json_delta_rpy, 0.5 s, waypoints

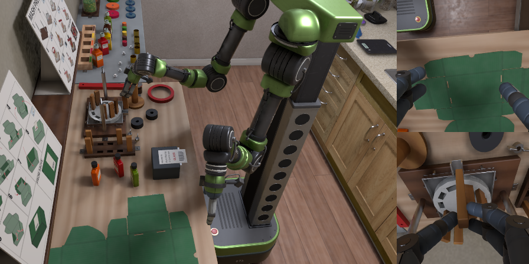R 600 -193 160, 44 -2 -90, 2 100 -2, 8, tips 0 -13 145, 12 13 146, -12 12 147. L 341 510 263, 0 0 -100, 17 99 0, 90, tips 0 54 145, 12 -53 147, -12 -53 147. Base. Camera 550 1103 1170, -17 -70 -69, -98 15 9

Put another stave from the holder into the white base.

{"right": {"position": {"x": 77.2, "y": -61.9, "z": -3.1}, "rotation": {"roll": 1.8, "pitch": -2.9, "yaw": 1.8}, "grip": 0.00, "thumb": {"thumb_x": 0.0, "thumb_y": 10.0, "thumb_z": -4.0}, "index": {"index_x": 0.0, "index_y": -7.5, "index_z": -3.0}, "middle": {"middle_x": 0.0, "middle_y": -8.7, "middle_z": -3.4}}, "left": {"position": {"x": 0.7, "y": 0.6, "z": -0.5}, "rotation": {"roll": 0.0, "pitch": 0.0, "yaw": 0.5}, "grip": 0.71, "thumb": {"thumb_x": 0.0, "thumb_y": 0.3, "thumb_z": 0.0}, "index": {"index_x": 0.0, "index_y": 0.0, "index_z": -0.7}, "middle": {"middle_x": 0.0, "middle_y": 0.0, "middle_z": -0.7}}, "base": {"forward": -0.2, "left": -0.5, "turn_left": 0.0}}
